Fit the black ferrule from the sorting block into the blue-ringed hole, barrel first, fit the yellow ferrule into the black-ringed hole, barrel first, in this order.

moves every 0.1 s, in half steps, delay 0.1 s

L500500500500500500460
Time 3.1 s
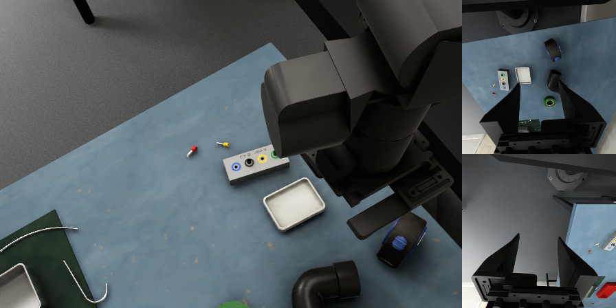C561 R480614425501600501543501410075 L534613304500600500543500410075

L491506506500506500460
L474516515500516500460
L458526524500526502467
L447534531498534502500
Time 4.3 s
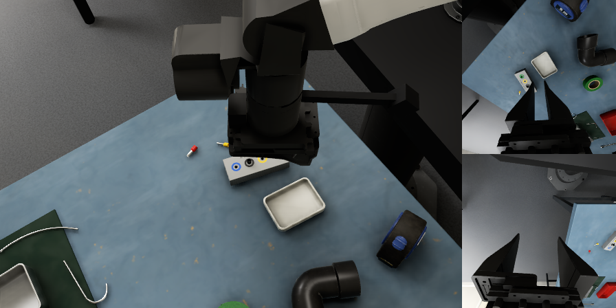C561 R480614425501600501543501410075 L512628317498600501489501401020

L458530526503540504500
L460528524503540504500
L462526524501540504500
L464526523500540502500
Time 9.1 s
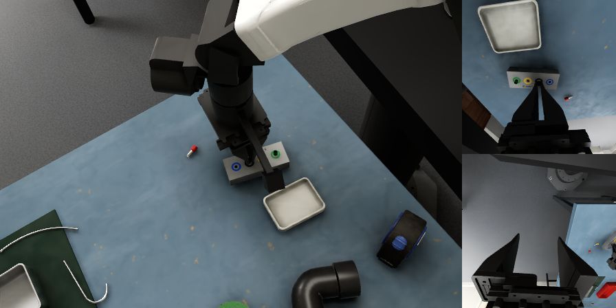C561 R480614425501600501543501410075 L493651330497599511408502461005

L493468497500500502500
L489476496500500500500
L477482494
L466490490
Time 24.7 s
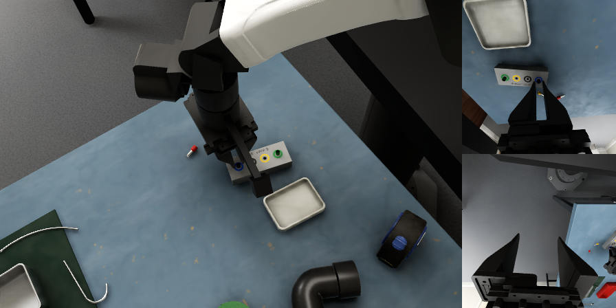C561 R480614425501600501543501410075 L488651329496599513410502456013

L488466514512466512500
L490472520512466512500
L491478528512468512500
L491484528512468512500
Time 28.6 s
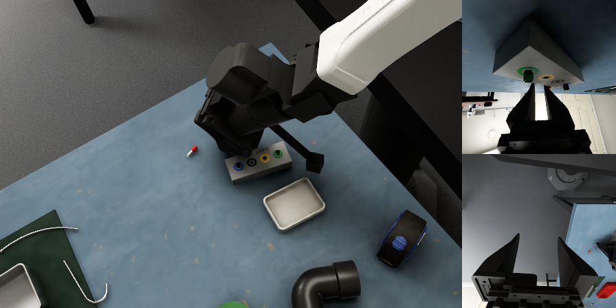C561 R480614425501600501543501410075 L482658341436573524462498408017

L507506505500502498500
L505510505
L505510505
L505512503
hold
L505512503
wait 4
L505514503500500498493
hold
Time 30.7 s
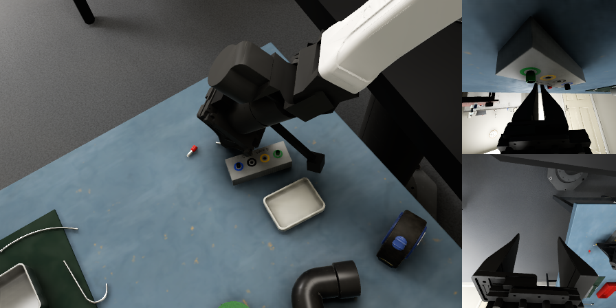C561 R480614425501600501543501410075 L482658341436573525460497408006

L500466490502536500500
L500468490497534493500
L500476492488530482500
L501478496483528477500
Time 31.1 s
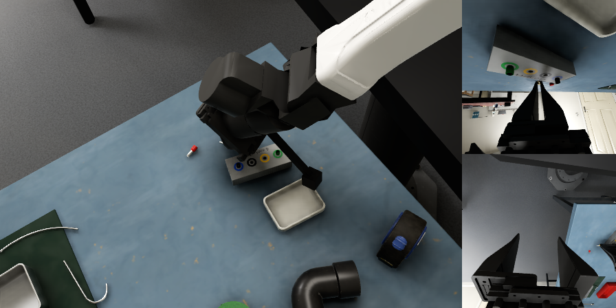C561 R480614426501600501543501410075 L484655339446576537442499418006

L506484497479528475500
L509488494479526474500
L511490494477526474500
L509490494477526476500
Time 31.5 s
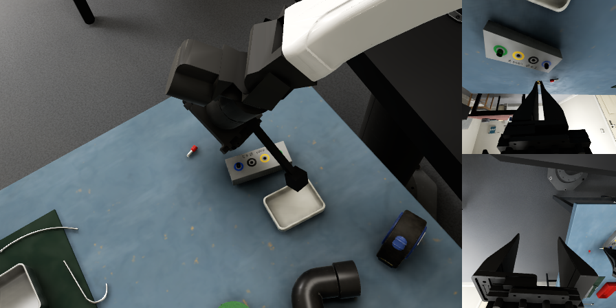C561 R480614426501600501543501410075 L484651338464587535429499430006

L511488492475528478500
L508488490476528480500
L508488490474526481500
L508492490474526481500
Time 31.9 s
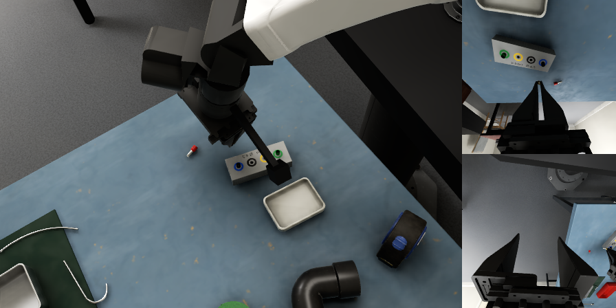C561 R480614425501600501543501410075 L486648337483595525417500444006

L508494490472526483500
L508496490472526483500
L508494490471526485500
L509496492471528485500
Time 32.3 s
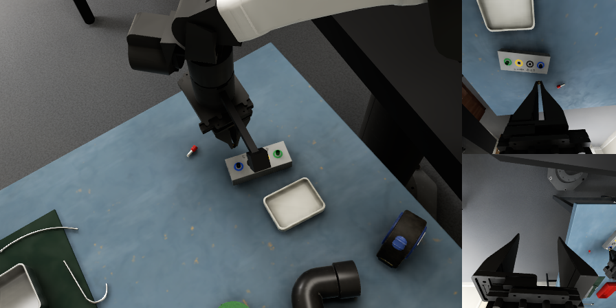C561 R480614425501600501543501410075 L488646335497600509409501458006

L509498492471528487500
L507500493469526490500
L507500493469526490500
L509502492468526490500
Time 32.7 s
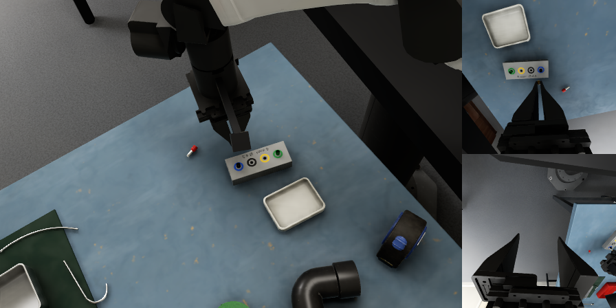C561 R480614425501600501543501410075 L489645333505599490404503474006

L511504494468528492500
L509506494468528494500
L507508495468526494500
L506502497467526498500
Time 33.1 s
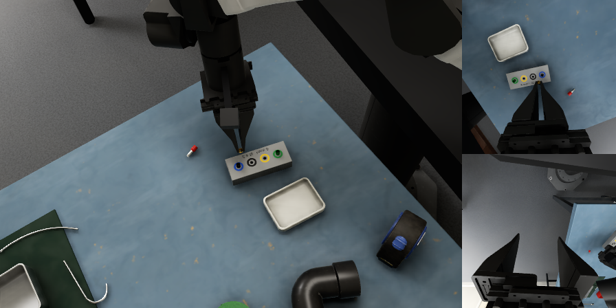C561 R480614425501600501543501410075 L491645332506595469401503490006

L506496497467526500500
L508500499467526500500
L506500499470526502500
L504498499472524503500
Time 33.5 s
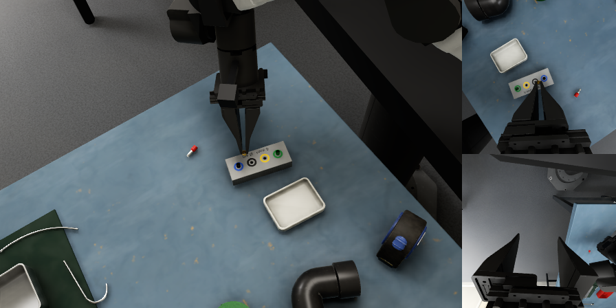C561 R480614425501600501543501410075 L492646331501586449400504506006

L502496500478520504500
L500496502483514505500
L500498502489510504500
L500498502492506501500
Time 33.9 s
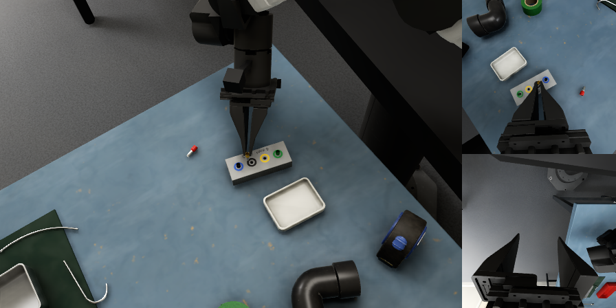C561 R480614425501600501543501410075 L493647331492577437402504518006

L500502500
L500502500498502500500
L502502500
hold
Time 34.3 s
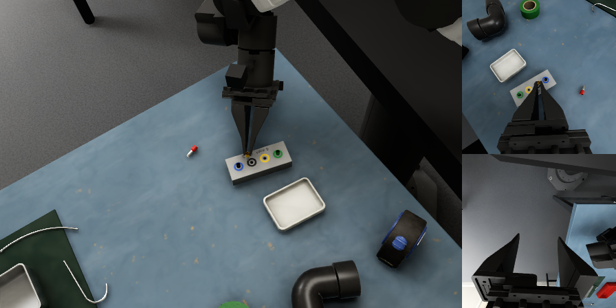C561 R480614425501600501543501410075 L493647331490575435402504520005

hold
hold
L500504502
L505510503
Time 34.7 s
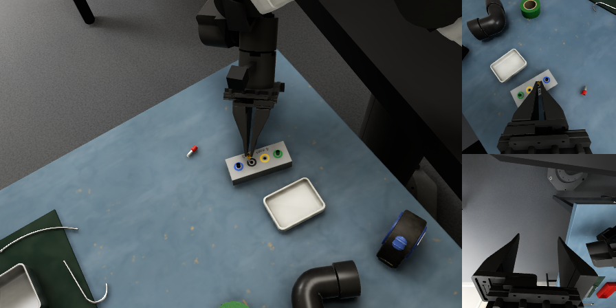C561 R480614425501600501543501410075 L493648331490575435402505520005

L506516501500502500500
L506518499500502498500
L504518499
L507518505
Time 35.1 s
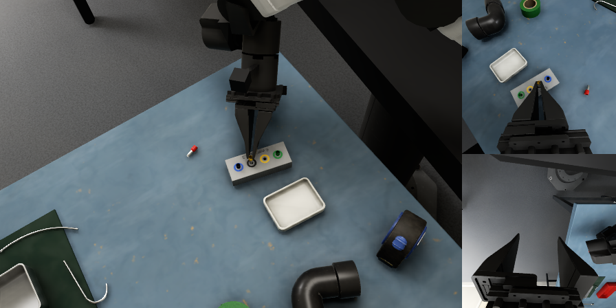C561 R480614425501600501543501410075 L494649330490575434402505521005

L507514505
L508512500506498497500
L509512502
L509512504
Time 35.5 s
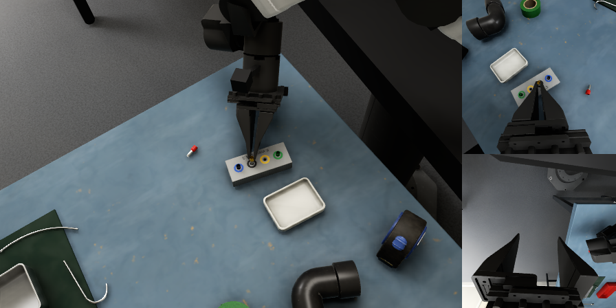C561 R480614425501600501543501410075 L495650330490575434402506521005

L501510504
L499510504504498499500
L501514504
L500518502502500500500
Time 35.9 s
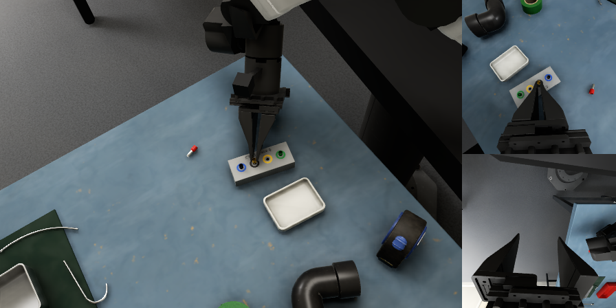C561 R480614425501600501543501410075 L495651330491575435402506520005

L501516504
hold
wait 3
L500516502502500498510
L500516502502500498508
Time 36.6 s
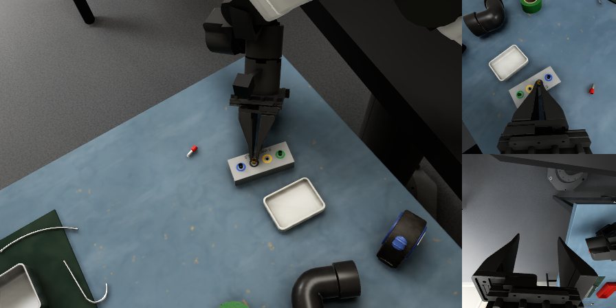C561 R480614425501600501543501410075 L495652330490575435402505521005

hold
L501514504
L501500504
L501476504504500499500
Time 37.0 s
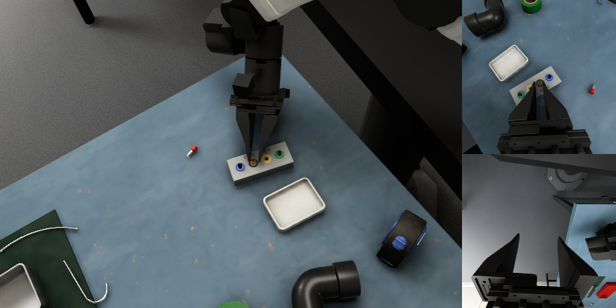C561 R480614425501600501543501410075 L495652330490575435402506521014

L506450499506498501500
L517426493512498500500
L525420493516500499506
L533432492518500497500
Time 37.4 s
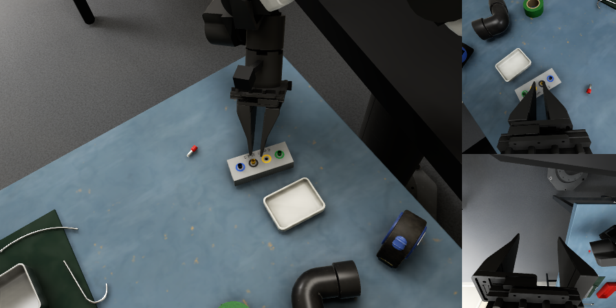C561 R480614425501600501543501410075 L496645330492577437402506520013

L531452492513500495500
L529470494509500496500
L524480496507500497500
L517486495
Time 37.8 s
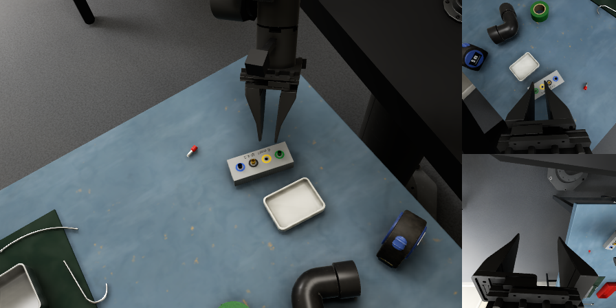C561 R480614425501600501543501410075 L501635329492583444402505521019

hold
L504494497502498500500
hold
hold
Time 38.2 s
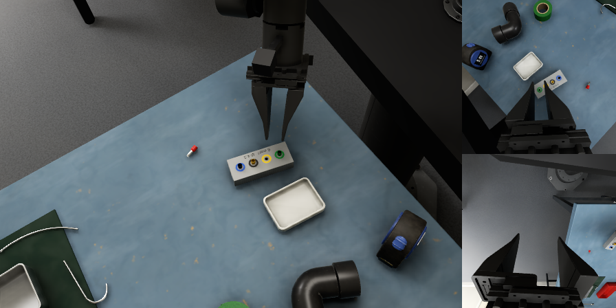C561 R480614425501600501543501410075 L503634328494584446402506521019

hold
hold
hold
hold
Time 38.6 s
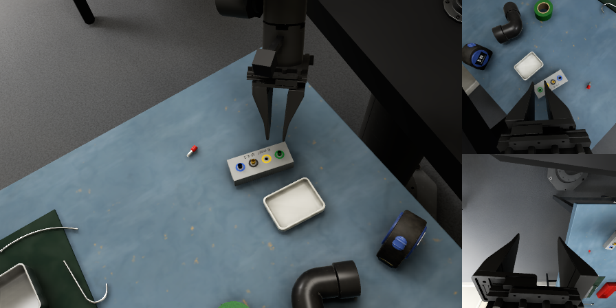C561 R480614425501600501543501410075 L504634328494584446402506521019

hold
hold
hold
hold
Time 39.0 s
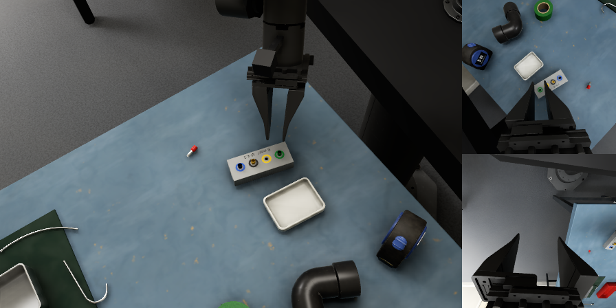C561 R480614425501600501543501410075 L504634328494584446402506521019

done
